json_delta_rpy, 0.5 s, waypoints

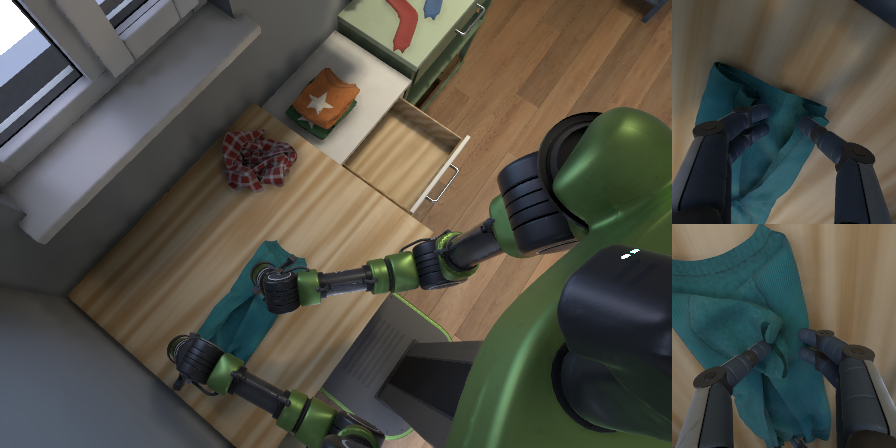R 404 64 800, -7 0 -100, -99 10 7, 30, tips 0 -24 146, 12 23 147, -12 23 147. L 443 303 791, -6 -1 -100, 93 35 -6, 31, tips 0 24 146, 12 -23 147, -12 -23 146. Base. Camera 210 106 1918, 15 -24 -96, -79 -61 3

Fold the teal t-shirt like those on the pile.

{"right": {"position": {"x": -50.8, "y": -5.1, "z": 0.1}, "rotation": {"roll": 0.0, "pitch": 1.0, "yaw": 0.0}, "thumb": {"thumb_x": 0.0, "thumb_y": 0.1, "thumb_z": 0.0}, "index": {"index_x": 0.0, "index_y": 0.5, "index_z": -0.8}, "middle": {"middle_x": 0.0, "middle_y": -0.4, "middle_z": -0.1}}, "left": {"position": {"x": -40.5, "y": -5.1, "z": 0.3}, "rotation": {"roll": 0.3, "pitch": 1.2, "yaw": 3.1}, "grip": 0.25, "thumb": {"thumb_x": 0.0, "thumb_y": 0.7, "thumb_z": -0.4}, "index": {"index_x": 0.0, "index_y": 0.5, "index_z": -0.1}, "middle": {"middle_x": 0.0, "middle_y": -0.2, "middle_z": 0.0}}, "base": {"forward": -0.1, "left": 0.0, "turn_left": 0.0}}
